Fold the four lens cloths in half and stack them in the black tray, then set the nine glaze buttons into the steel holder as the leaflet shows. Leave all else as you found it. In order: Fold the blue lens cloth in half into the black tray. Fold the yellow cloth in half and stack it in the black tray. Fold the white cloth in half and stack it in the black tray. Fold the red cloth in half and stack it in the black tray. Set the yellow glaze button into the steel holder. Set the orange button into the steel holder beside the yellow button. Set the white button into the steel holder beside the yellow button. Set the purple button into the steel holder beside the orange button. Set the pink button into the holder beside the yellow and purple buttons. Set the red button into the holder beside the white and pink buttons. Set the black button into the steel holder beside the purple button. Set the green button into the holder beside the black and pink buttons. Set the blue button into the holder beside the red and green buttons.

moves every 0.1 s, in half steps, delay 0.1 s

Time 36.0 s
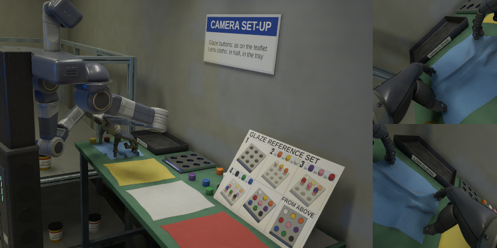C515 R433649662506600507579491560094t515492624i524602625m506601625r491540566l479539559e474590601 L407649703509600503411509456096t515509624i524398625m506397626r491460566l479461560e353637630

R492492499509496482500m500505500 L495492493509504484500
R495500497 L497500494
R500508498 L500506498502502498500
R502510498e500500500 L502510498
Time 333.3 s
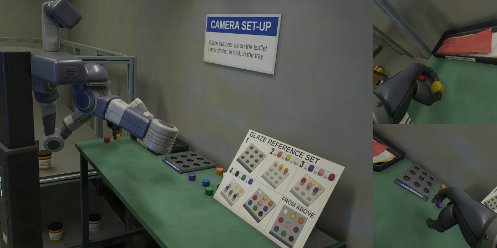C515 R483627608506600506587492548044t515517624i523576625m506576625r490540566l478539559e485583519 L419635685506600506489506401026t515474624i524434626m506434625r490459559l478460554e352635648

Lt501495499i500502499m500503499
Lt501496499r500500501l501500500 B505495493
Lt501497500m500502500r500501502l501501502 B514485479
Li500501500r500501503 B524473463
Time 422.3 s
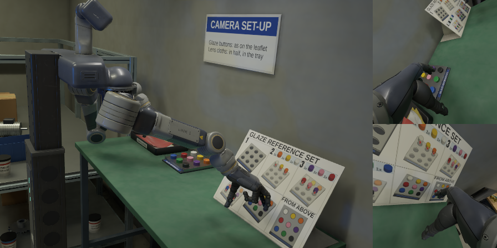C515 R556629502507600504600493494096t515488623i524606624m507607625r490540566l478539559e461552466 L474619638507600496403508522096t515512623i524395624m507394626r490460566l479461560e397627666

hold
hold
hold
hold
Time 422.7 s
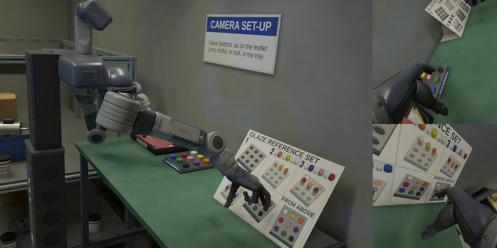C515 R556629502507600504600493494096t515488623i524606624m507607625r490540566l478539559e461552466 L474619638507600496403508522096t515512623i524395624m507394626r490460566l479461560e397627666

done
